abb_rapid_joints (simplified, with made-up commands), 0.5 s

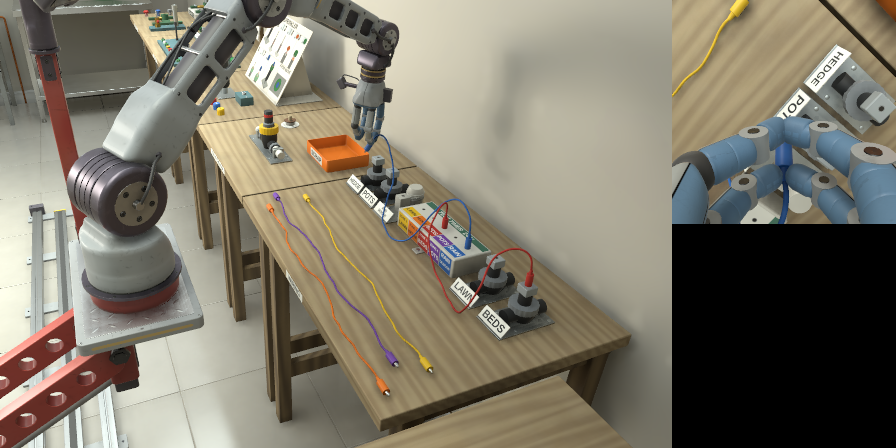R joints -23 43 73 4 64 -21, 870 281 1041, -3 6 -100, 74 67 2, 0, tips 18 -4 145, 18 5 145, -18 8 146, -18 -9 147. Torso joints 455. Base. Camera 240 -952 1602, 35 78 -51, 92 -40 2
MoveAbsJ [-23.2,42.6,73.3,4.4,64.3,-20.7], v10, fine, tool0;
g_MoveTo 0.0;
Set_thumb [18.4,-3.6,145.1];
Set_index [18.4,5.1,145.0];
Set_middle [-18.4,8.1,146.4];
Set_ring [-18.4,-8.7,146.6];
Set_torso [455.3];
Set_base [0.0,0.0,0.0];

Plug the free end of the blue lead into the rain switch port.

MoveAbsJ [-24.0,39.5,86.1,-23.4,43.3,-22.3], v300, fine, tool0;
g_MoveTo 0.3;
Set_thumb [18.4,29.3,120.6];
Set_index [18.4,-39.4,106.4];
Set_middle [-18.4,-39.5,105.3];
Set_ring [-18.4,39.4,105.2];
Set_base [0.0,0.2,0.0];
